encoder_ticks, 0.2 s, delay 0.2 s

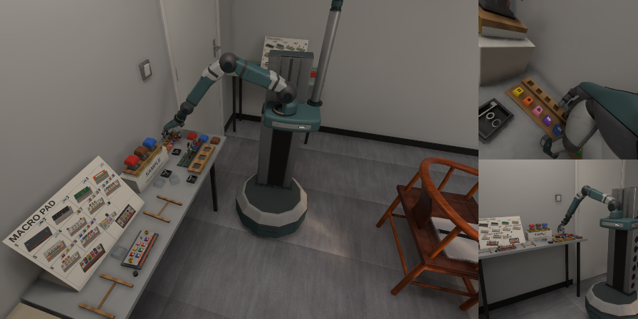R joints 82 57 85 0 7, 173 -656 785, 7 1 -100, 4 -100 -1, 43, tips 15 7 120, 15 87 121, 7 43 74. Torso joints 617. Base. Camera 1316 -32 1691, -74 -13 -65, -18 98 1
2980,2700,3019,2052,2127,43,15,7,120,15,87,121,7,43,74,617,0,0,2048

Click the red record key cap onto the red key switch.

2978,2715,3013,2042,2129,44,15,7,120,15,87,121,7,44,73,617,0,0,2048
